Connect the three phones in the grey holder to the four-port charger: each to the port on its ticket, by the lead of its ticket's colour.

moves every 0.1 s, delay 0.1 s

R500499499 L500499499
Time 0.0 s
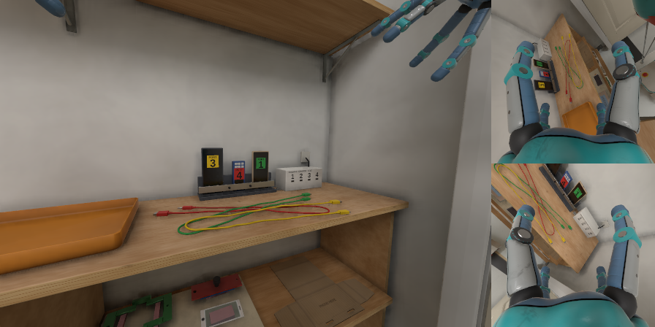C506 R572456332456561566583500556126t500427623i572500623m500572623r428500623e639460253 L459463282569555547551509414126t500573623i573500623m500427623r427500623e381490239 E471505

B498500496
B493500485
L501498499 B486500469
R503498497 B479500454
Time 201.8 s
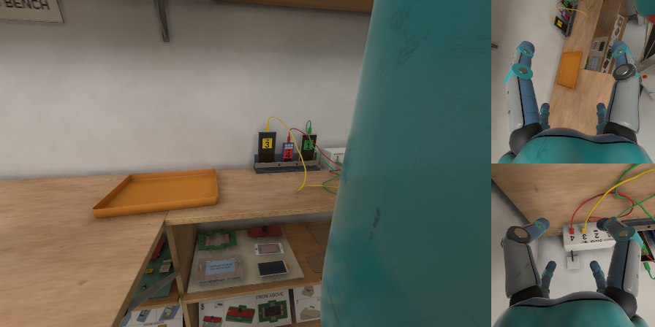C520 R635535392486582556427453550090t500448623i551500623m500552623r448500623e623507295 L439459257539555574585509448126t500573623i573500623m500427623r427500623e391480174 E443520

done
